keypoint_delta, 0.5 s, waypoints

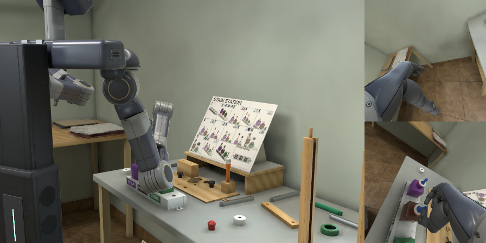R -124 413 1562, -1 100 1, -32 -1 95, 5, tips 18 31 107, 19 58 108, 6 43 69, -10 41 61, -21 40 55. L -578 236 1944, 0 100 0, -45 0 -89, 96, tips 15 12 123, 21 -106 124, 4 -106 125, -13 -107 122, -28 -104 102. Base. Camera 564, 0 17 99, 100 0 0

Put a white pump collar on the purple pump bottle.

R500476499503501495498500507t500496500i499507500m500500505r500500503l500499504 L500499500500501500500501500 B500500500
